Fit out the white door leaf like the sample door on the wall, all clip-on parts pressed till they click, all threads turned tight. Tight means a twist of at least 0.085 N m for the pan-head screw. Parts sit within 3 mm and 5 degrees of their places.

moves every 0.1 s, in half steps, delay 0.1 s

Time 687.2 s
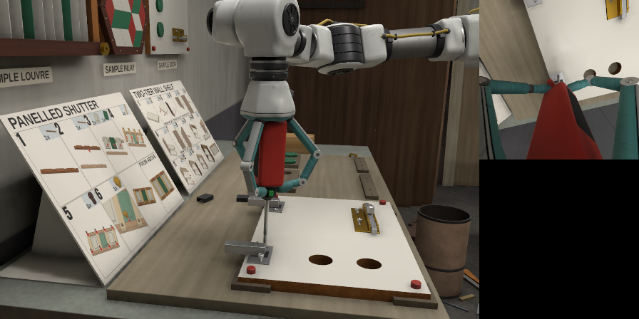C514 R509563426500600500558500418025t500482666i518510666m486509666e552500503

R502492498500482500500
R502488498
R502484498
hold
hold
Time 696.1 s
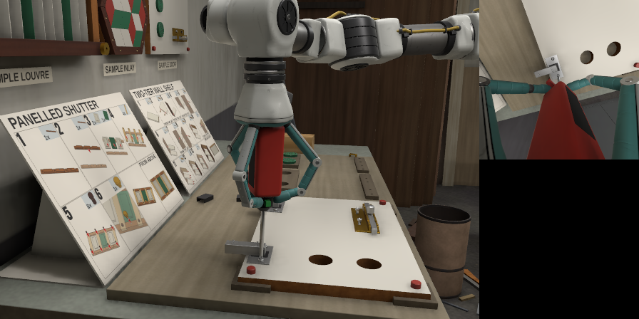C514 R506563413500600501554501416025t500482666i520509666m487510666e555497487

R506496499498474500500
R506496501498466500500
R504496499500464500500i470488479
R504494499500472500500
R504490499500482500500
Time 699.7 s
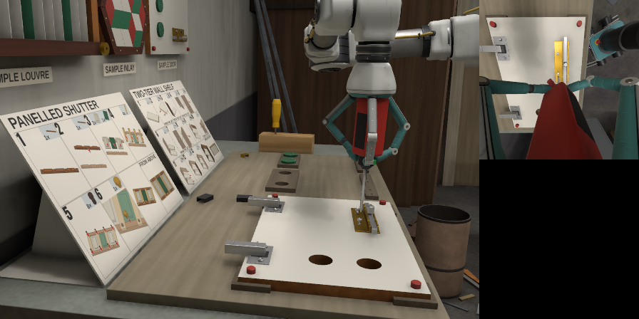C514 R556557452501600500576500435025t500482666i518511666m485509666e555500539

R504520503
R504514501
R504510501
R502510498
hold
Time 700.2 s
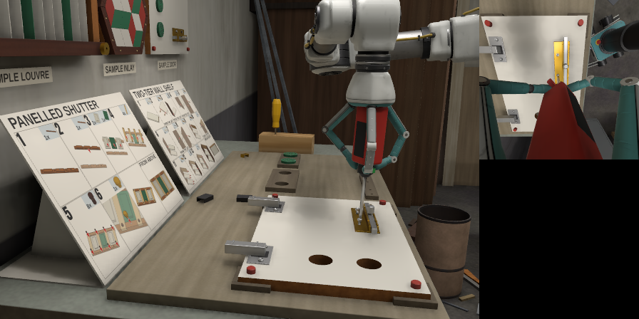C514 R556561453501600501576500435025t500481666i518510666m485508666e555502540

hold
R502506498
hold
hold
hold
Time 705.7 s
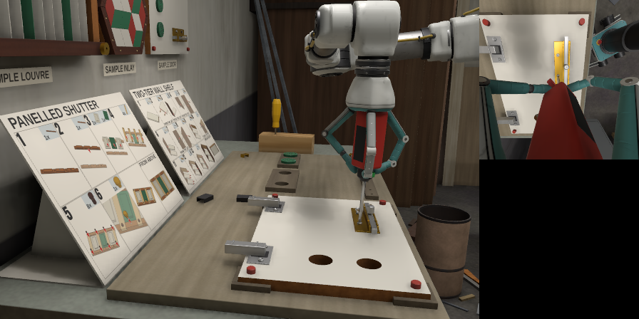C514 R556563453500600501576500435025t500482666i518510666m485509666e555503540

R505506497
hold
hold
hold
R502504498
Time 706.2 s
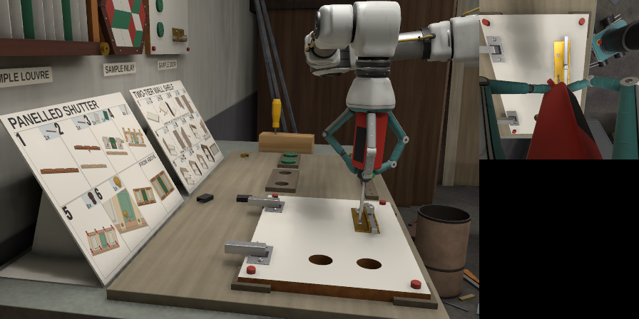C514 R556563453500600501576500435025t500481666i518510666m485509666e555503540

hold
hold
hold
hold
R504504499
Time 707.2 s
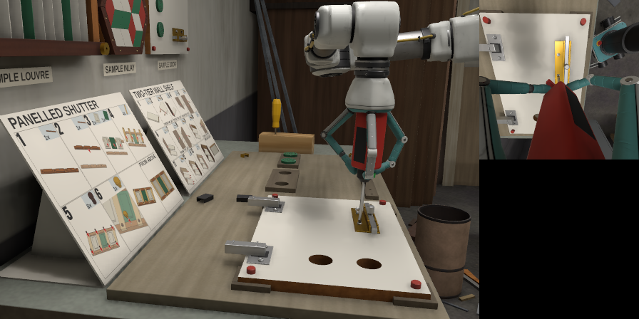C514 R556563453501600501577500436025t500481666i520509666m487510666e555503539

hold
R504502499
R504498499i470491481m519482484
R504496499498500500500
R504496499498496500500
R506496499498484500500
R506494499500474500500
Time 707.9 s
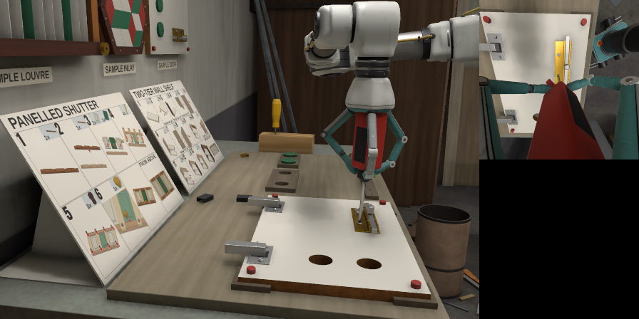C514 R556563453500600501578500438025t500481666i519509666m487510666e555503540

R506494499500466500500i470490480m519482483
R506494499500462500500i469489478
R504492499498470500500
R504490499498480500500
R502486498
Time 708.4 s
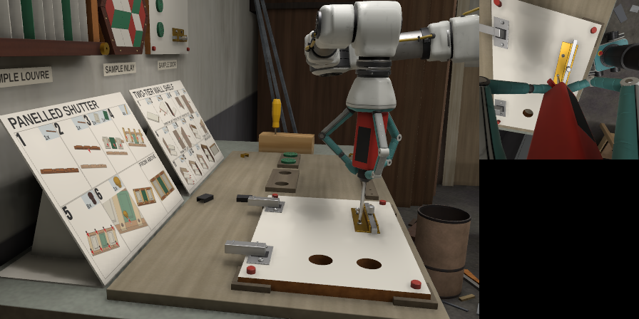C514 R556563453500600501590500457025t500481666i518511666m485508666e555503540

R502486498500496500500
R502488498
hold
hold
hold
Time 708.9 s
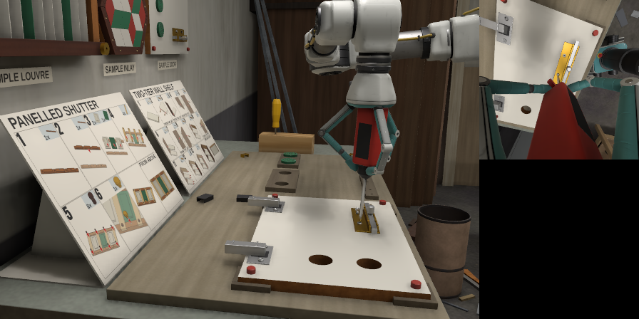C514 R556561453500600500592500461025t500482666i518511666m485509666e555502540

R502488500500502500500
R504480503500506500500
R505470519500516500500
R509468536500526500500
R511476554500534500500
R512486562500538500500
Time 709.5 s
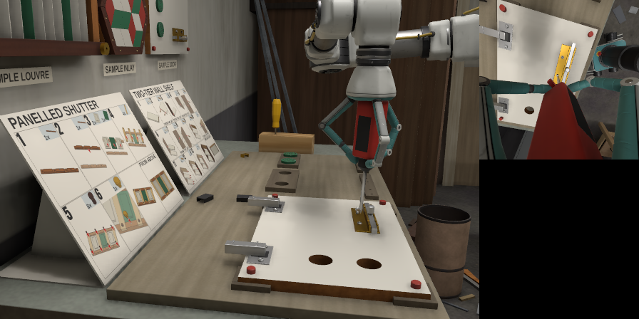C514 R557558455500600500589500454025t500482666i518511666m485509666e556500542

R511496556500534500500
R510500544500526500500
R507500525
R505498509502506500500
Rt500519489i470487479m521484484
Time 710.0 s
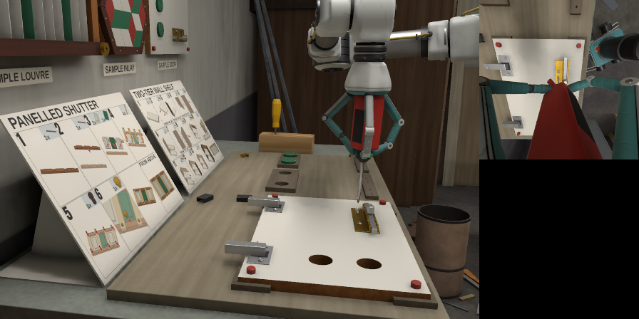C514 R558557466500600499577500436025t500482666i518511666m485509666e560500554

hold
hold
R504498501
R506506503
R505516505
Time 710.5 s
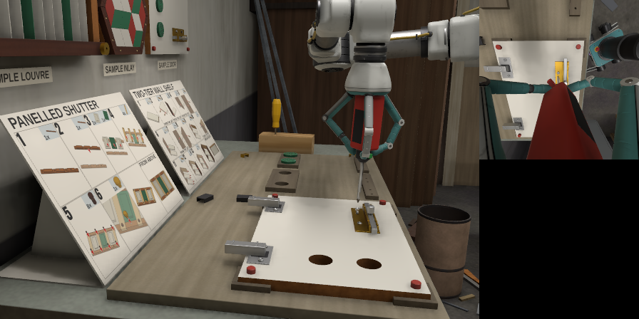C514 R558557467500600500576500435025t500482666i518511666m485509666e560500553

R505520505
R504516503
R504512501
R504508499
R504508499
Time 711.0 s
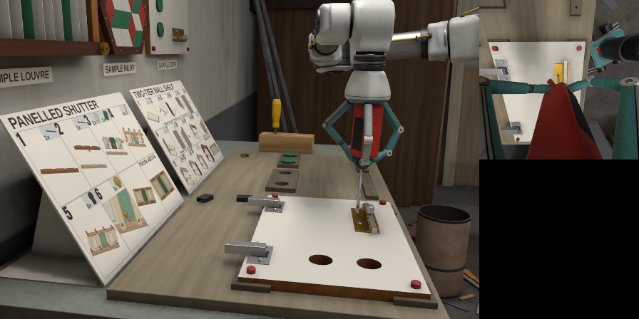C514 R559561468500600500576500435025t500482666i518511666m485508666e560502555

hold
hold
R502506498
hold
hold
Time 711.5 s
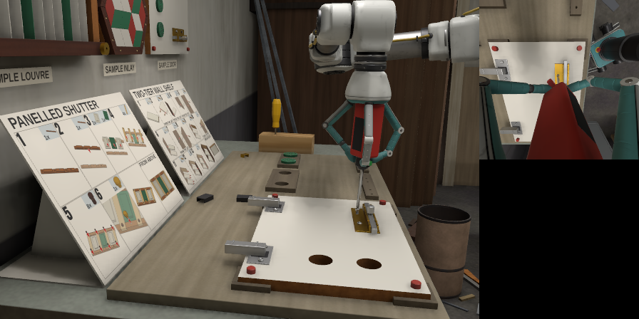C514 R559561468500600500576500435025t500482666i518511666m485509666e560502555

hold
R502506498
hold
hold
hold
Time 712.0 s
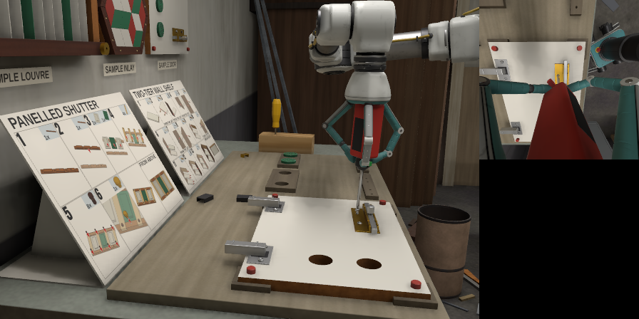C514 R559561468500600501576500435025t500482666i518511666m485509666e560502555

R502506498
hold
hold
R502506498
hold
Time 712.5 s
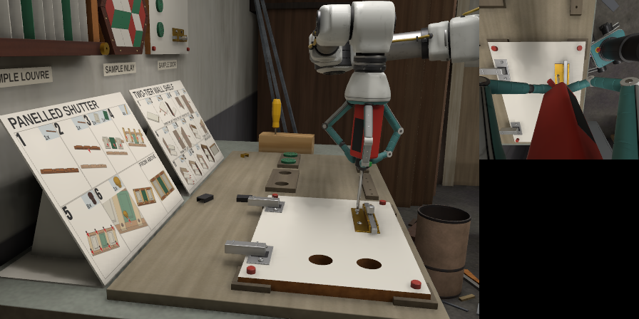C514 R559561468500600501576500435025t500482666i518511666m485509666e560502555

hold
R504506499
Ri471487479m521485484
hold
R502506498
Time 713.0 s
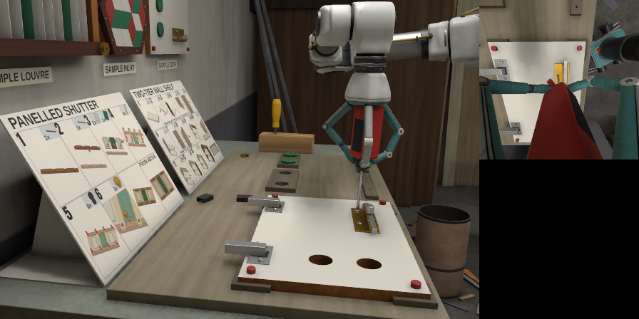C514 R559562468500600500576500435025t500482666i518511666m485509666e560502555

hold
hold
hold
R502506498
hold
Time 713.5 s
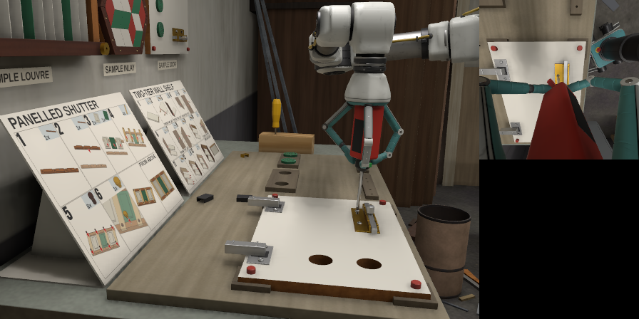C514 R559562468500600500576500435025t500482666i518511666m485509666e560502555

hold
hold
R504506499
hold
hold
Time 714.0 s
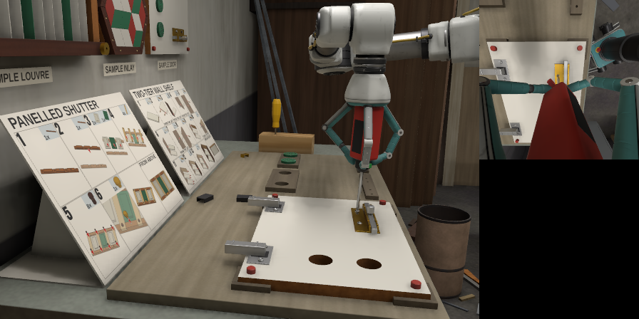C514 R559562468500600500576500435025t500482666i518511666m485509666e560503555

hold
hold
hold
R502506498
hold
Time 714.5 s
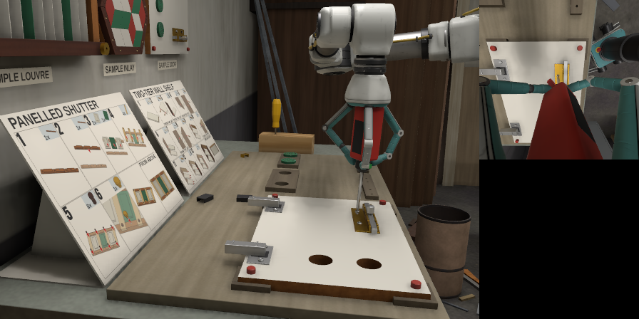C514 R559562468500600500576500435025t500482666i518511666m485509666e560503555

hold
hold
hold
hold
R502506498
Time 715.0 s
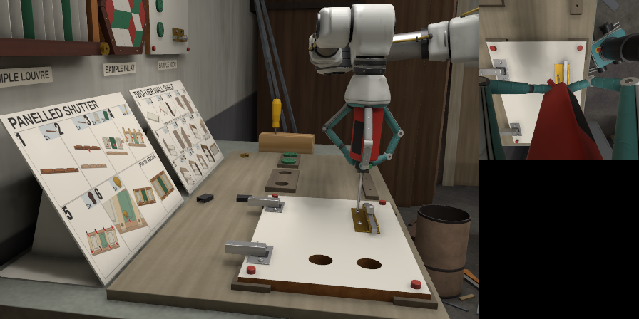C514 R559563468500600500576500435025t500482666i518511666m485509666e560503555

hold
hold
hold
hold
hold
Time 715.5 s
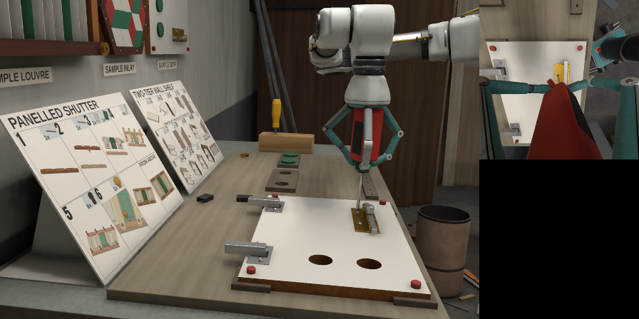C514 R559563468500600500576500435025t500482666i518511666m485509666e561503555

hold
R504506499
Ri471486479
hold
hold
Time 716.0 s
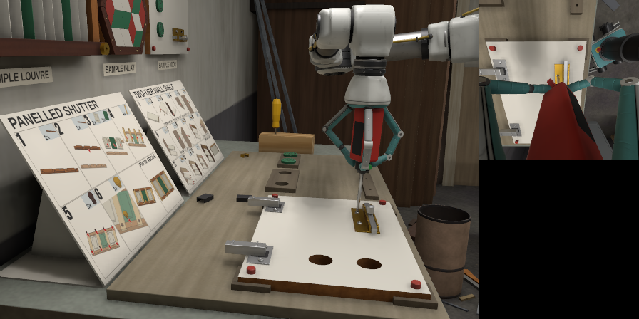C514 R559563468500600500576500435025t500482666i518511666m485509666e561503555

hold
hold
Ri472488481
hold
hold
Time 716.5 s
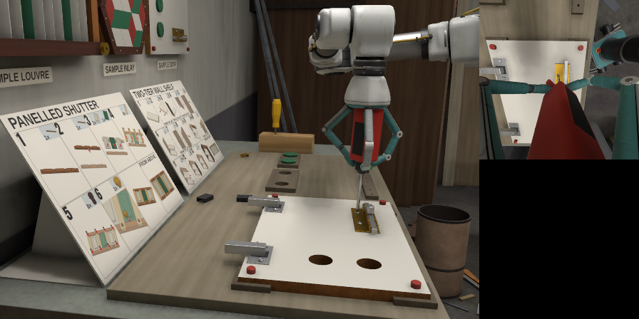C514 R558563468500600501577500436025t500481666i520509666m487510666e560503554

R504506501
hold
hold
R504508501i470489481m519483484
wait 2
R504502501
R504496499
R504494499500502498500
R504494499500498500500i470490480m519482483
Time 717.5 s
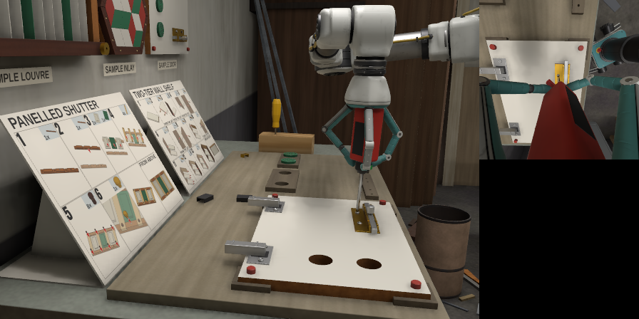C514 R559563468500600500577500436025t500481666i519509666m487510666e561503555

R504494501500488500500
R504494501500478500500
R504494501500470498500
R504492499500468500500i470488479
R504490499500474500500
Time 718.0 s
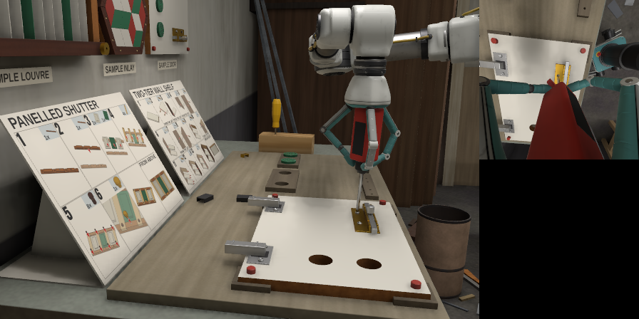C514 R559563468500600500584500446025t500482666i518510666m485509666e561503555

R504490499500484500500
R502488498
R502486498
hold
hold
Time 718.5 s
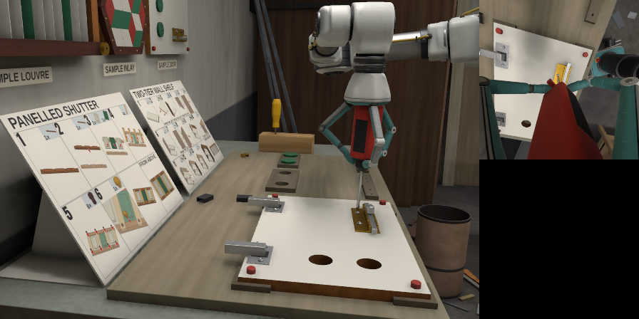C514 R559561468500600500590500456025t500482666i518510666m485509666e561502555

hold
hold
R503490505
R502484514500502500500
R501478536500506500500
R500474563500512500500
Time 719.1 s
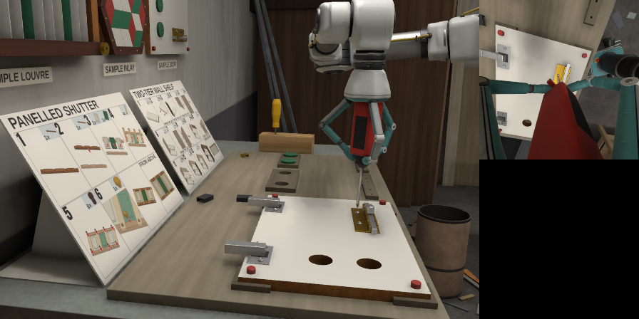C514 R559560469500600500590500456025t500482666i518510666m485509666e561502556

R498470591500516500500
R497466611500520500500
R497466623500522500500
R499468627500524500500
R499472627502524500500
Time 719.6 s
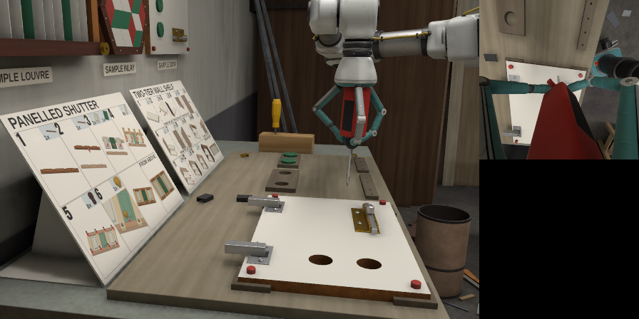C514 R558555488500600500584500446025t500482666i518510666m485509666e571498574

R497474627502524500500
R497478627502524500500
R497482629502522500500
R499488629502522500500
R499490629502524500500
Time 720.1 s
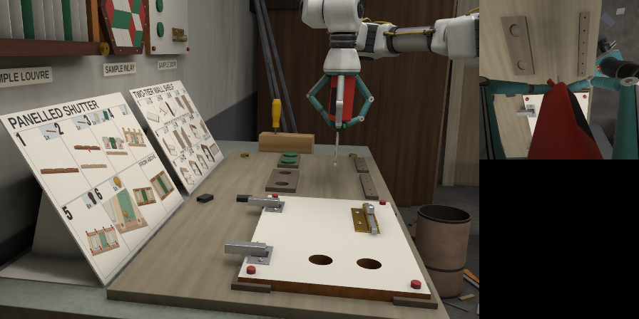C514 R556550519500600500572500431025t500482666i518510666m485509666e593493595

R497492629502524500500
R497494629502524500500
R497494629502524500500e606476539
R499494629500524500500e599482530
R499494629500522500500
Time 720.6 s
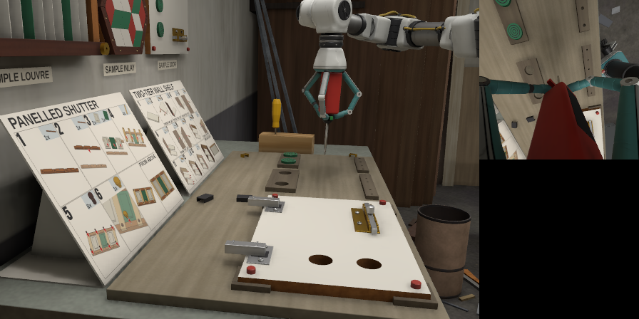C514 R555550547500600500559500419025t500482666i518510666m485509666e617487607

R498496631502522500500
R498496631502522500500
R497496629502524500500
R497494629502524500500
R497494629502524502500e544492504
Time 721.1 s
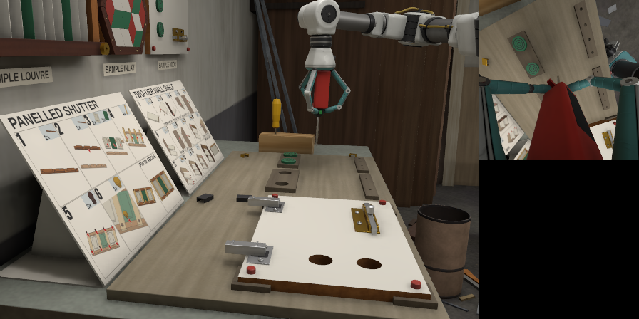C514 R554550576501600500544499410025t500482666i518510666m485509666e635483610

R499494629502524502500e536498503
R499494629502524502500e526498502
R499496629502524500500e512502502
R497498629502522500500
R495500628502520500500
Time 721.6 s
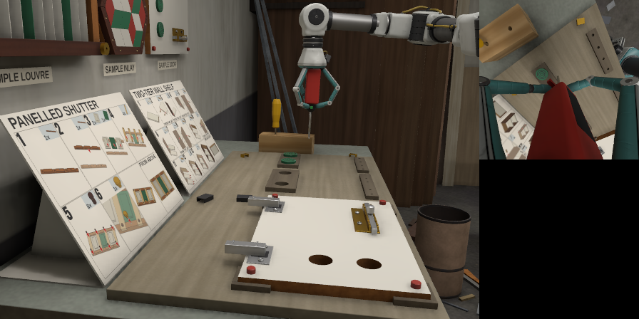C514 R553549604500600500527500404025t500482666i518510666m485509666e642482611

R495502628502516500500
R495502628502512500500
R495502624e466510497
R496502615
R496504600
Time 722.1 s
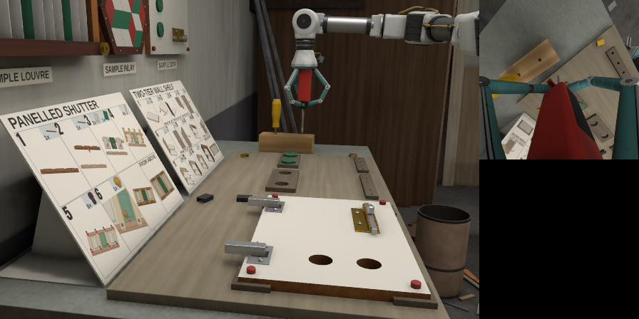C514 R551551630501600499518499402025t500481666i518510666m485509666e639482611

R496502576
R499500554
R500496528
hold
R502494500
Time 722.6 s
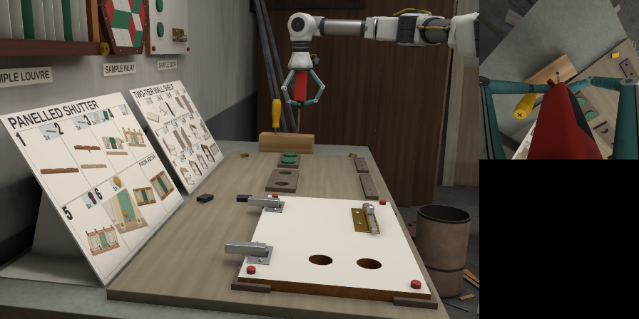C514 R550552646500600500518499402025t500481666i518510666m485509666e633483610

hold
hold
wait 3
R503494494
hold
hold
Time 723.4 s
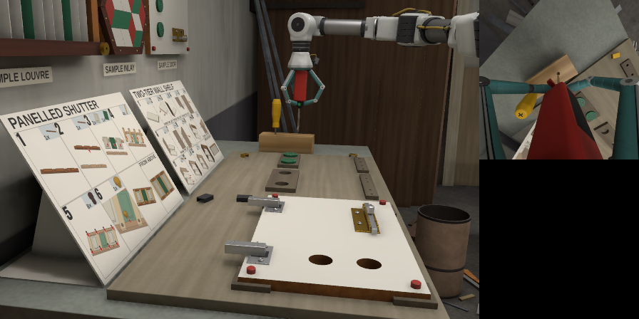C514 R550552647500600500518500402025t500482666i518510666m485509666e633483610

hold
hold
R502498498
R504502499
R504506499
R504508501
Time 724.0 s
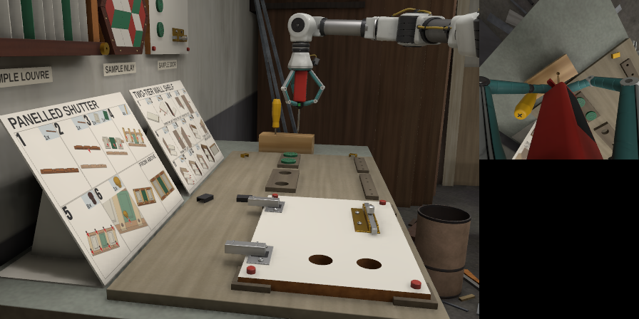C514 R550553646500600500518500402025t500482666i518510666m485509666e634483610

R504508501
R506508499
R506508499
R504508499
R502508498
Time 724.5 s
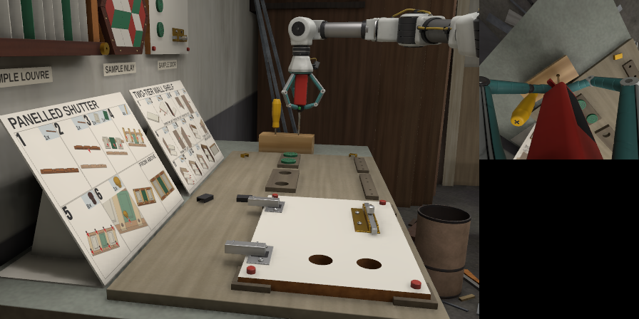C514 R551556647500600500518500402025t500482666i518510666m485509666e634483610

R503510496
R505510497
hold
hold
Ri470487478
